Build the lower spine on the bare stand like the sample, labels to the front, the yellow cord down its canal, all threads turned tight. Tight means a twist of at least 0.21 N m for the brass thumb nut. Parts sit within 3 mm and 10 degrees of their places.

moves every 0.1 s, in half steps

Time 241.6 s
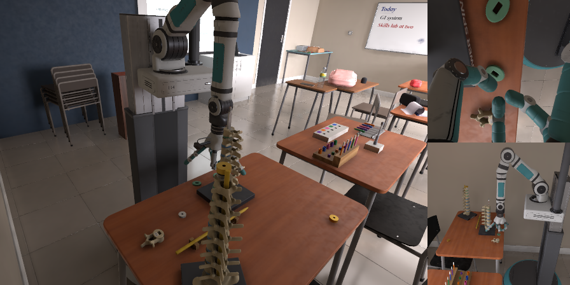C526 R510632464500600500525500597015t500484632i613463629m509513633r491512633l387463629e503468471

Rt500504500m497496500r503496500
Rt500505500m497496500r503496500
Rt500505500m497496500r503496500
Rt500505501m497496500r503496500
Rt500503500r503497500
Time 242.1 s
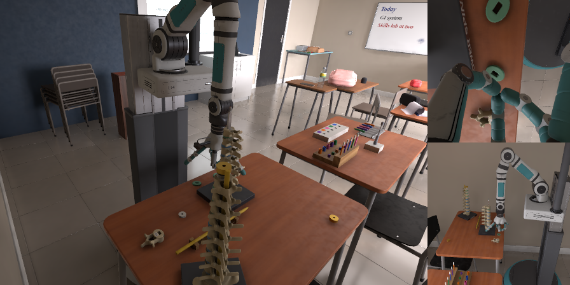C526 R510632464500600500525500597003t500491633i613463629m507507634r494507634l387463629e503468471

R496502499t500495500m502504499r498505499
R496506499t500490500m504508499r495509500
R497510499t500488500m506511500r493512500
R498512501t500488500m507510500r493510500
R496512501t500489500m507510500r493510499
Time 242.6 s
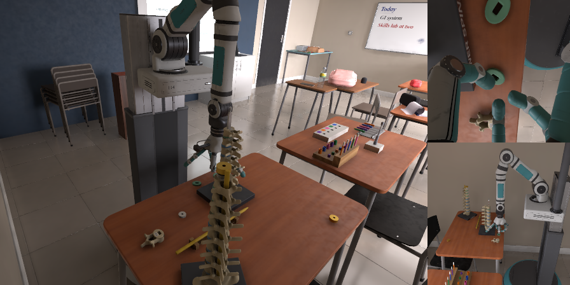C526 R510634464500600500525500597029t500477633i613463629m513518633r487518633l387463629e504470470

R498512501t500492500
R498512501
R498512501
R498510501m501501500
R498510501
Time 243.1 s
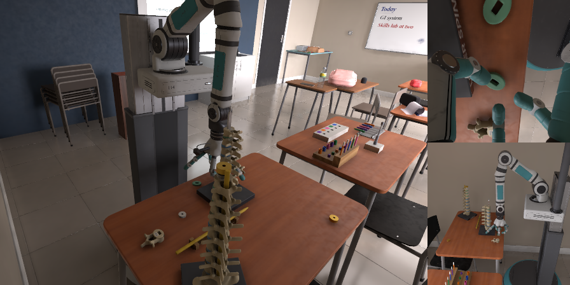C526 R510638464500600500525500597042t500471633i613463629m517523633r483523632l387463629e506473468

R498508501
R498508501
R498506501
hold
R497504499
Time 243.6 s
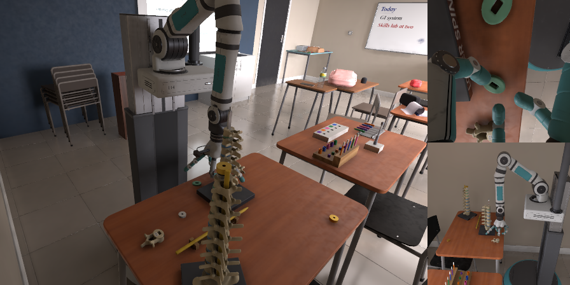C526 R510640464500600500525500597042t500471633i613463629m517524633r483524632l387463629e507475467

R497514499
R498518501
R498516501
R497510503
R498506505
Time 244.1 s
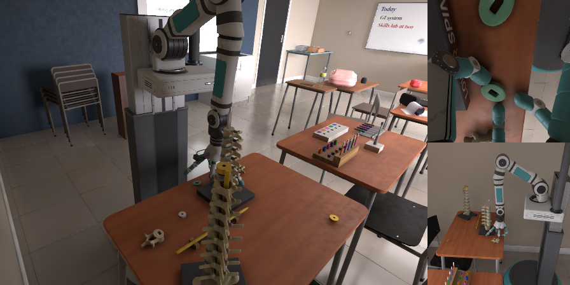C526 R510644464500600500525500597042t500471633i613463629m517524633r483524632l387463629e509479465

R498502505
hold
hold
Rt500501500
Rt500504500m498497500r502497500
Rt500505500m497496500r503496500
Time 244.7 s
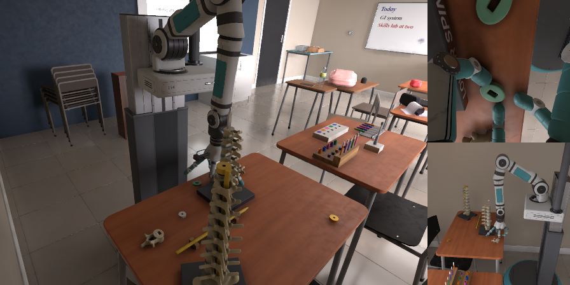C526 R510644465500600500525500597039t500473632i613463629m517522633r484522632l387463629e509479465

Rt500505500
Rt500504500m497496500r503496500
Rt500504500m497496500r503496500
Rt500499500m497496500r499500500
Rm497496500r499500500
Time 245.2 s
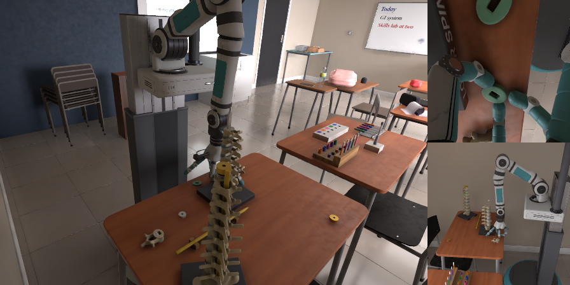C526 R510644465500600500525500597030t500476633i613463629m512517633r486520633l387463629e509479465

Rm497496500
Rm497496500
Rm497496500
Rt500501499m499500499r501499499
Rt500503498i497501503m499499498r502498498l503501503
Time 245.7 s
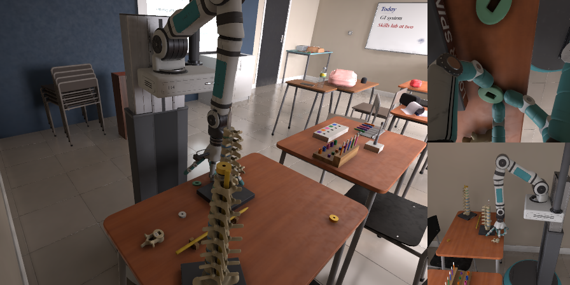C526 R510644465500600500525500597027t500476632i613463629m509512632r486520632l387463629e509479465

Rt500504498i494502505m499499498r503497498l506502505
Ri494502505r502497499l506502505
Ri494502505l506502505
Ri494502505l506502505
Ri494502505l506502505
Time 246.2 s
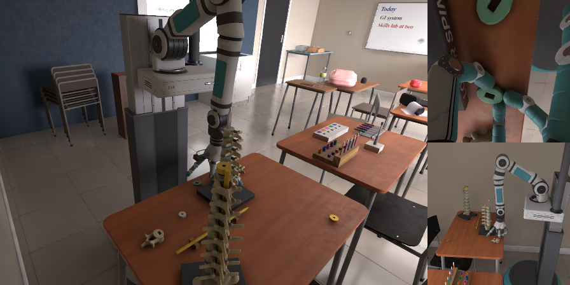C526 R510644465500600500525500597023t500478631i604466637m508512631r487518632l393465634e509479465

R499500503500500500500i494502504l506502505
Rl506502505
R496500501r501497499
Rt500502500i497501502l504502503
R495500504i496502502
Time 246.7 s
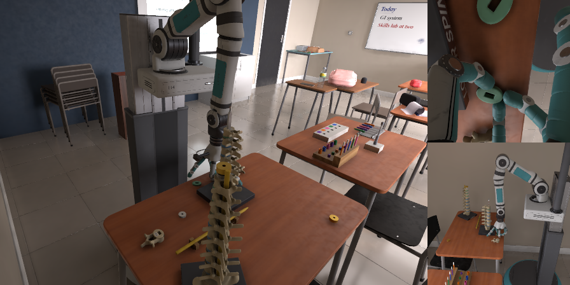C526 R510644465501600499525500597023t500478632i598468641m508511631r487518632l395466636e509479465

R491500511t500503499m499499500l504501503
R489500517i497501502
R489502517i498500501l500501500
R491502511t500501500i499500500r501499500l500501500
Rt500498501i501500499m501501500r500502501l499500500
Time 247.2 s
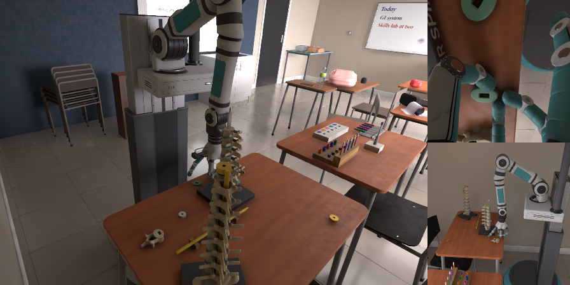C526 R508644467501600499525500597019t500480631i593469643m507510631r488516632l396465636e509479465

Rt500497501r499503501
Rt500497501m501502500
Rt500497500m501502500r498502500l504502503
Rt500497500m502502500r498502500l503501502
Rt500495500i502499499m504505500r496505500l502501502
Rt500494500i509497494m507510501r496506500l499501500
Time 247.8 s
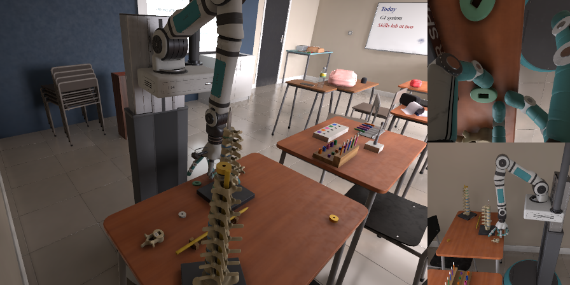C526 R508644468501600500525500597029t500475632i596469642m510514631r485520632l394465635e510479465

R496500501i511496493m507510501r497504500l495500496
Rt500498501i511496492m505507502l497500498
Ri509497493l497500498
Ri507498494
R498498501t500498500l495498495
